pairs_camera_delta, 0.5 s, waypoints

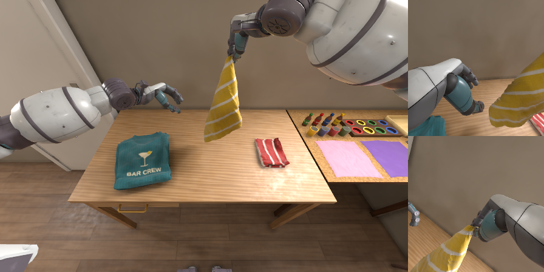R 107 -287 534, -7 34 94, -20 -93 32, 0, tips 20 49 153, 31 63 155, 6 59 154. L -122 -146 695, 69 44 58, -1 80 -60, 50, tips 22 -23 153, 30 -93 155, 6 -93 155. Base. Head 0 49. Camera 1546, 0 -66 -75

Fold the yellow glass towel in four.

R: position x=-2 y=+0 z=-2 rotation rx=+0.0 ry=+0.1 rz=+0.0 thumb thumb_x=+5 thumb_y=+30 thumb_z=-13 index index_x=-3 index_y=-23 index_z=-10 middle middle_x=+1 middle_y=-8 middle_z=-4 | L: position x=-50 y=+42 z=+8 rotation rx=-3.8 ry=+9.7 rz=-7.3 grip=+1 thumb thumb_x=+0 thumb_y=+1 thumb_z=+0 index index_x=+0 index_y=+1 index_z=+0 middle middle_x=+0 middle_y=+0 middle_z=-1 | base forward=+0 left=+0 turn_left=+0.0
